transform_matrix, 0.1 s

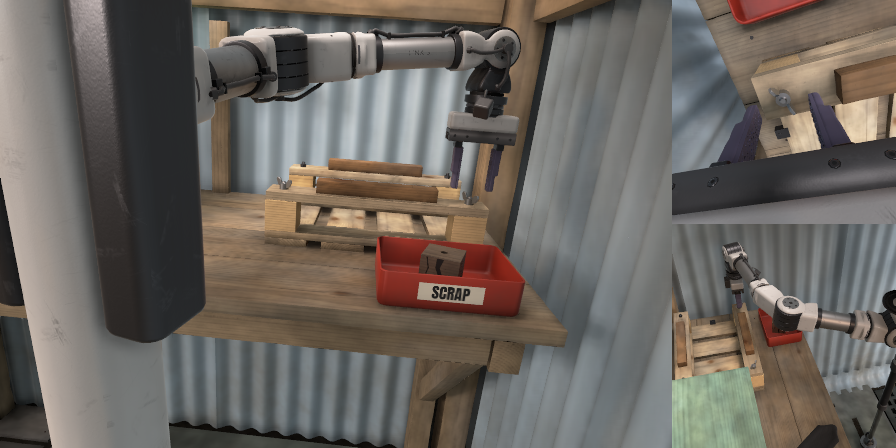R 804 -282 942, -1 0 -100, -23 97 0, 50. Base. Camera -11 -298 1091, 91 30 -30, 33 -94 7
matrix: -0.974 -0.225 -0.006 0.804 -0.225 0.974 0.001 -0.282 0.006 0.003 -1.000 0.942; gripper: 0.050
base: 0.000 0.000 0.000

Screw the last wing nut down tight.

matrix: -0.973 -0.224 0.059 0.796 -0.226 0.974 -0.033 -0.278 -0.050 -0.045 -0.998 0.985; gripper: 0.090
